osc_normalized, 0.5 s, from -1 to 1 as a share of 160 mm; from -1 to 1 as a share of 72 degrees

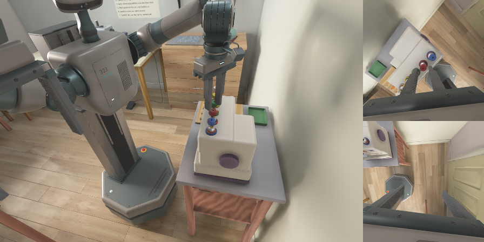R 405 -447 472, 0 0 -100, 0 -100 0, 128. L 570 -25 331, 0 0 -100, -47 -88 0, 35. Base. Camera 710 -507 693, -37 66 -66, 90 43 -7

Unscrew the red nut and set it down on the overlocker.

[0.000, 0.000, 0.000, 0.000, 0.000, 0.000, -1.00, 0.008, 0.006, -0.144, 0.000, 0.000, 0.000, 0.45, 0.000, 0.000, 0.000]
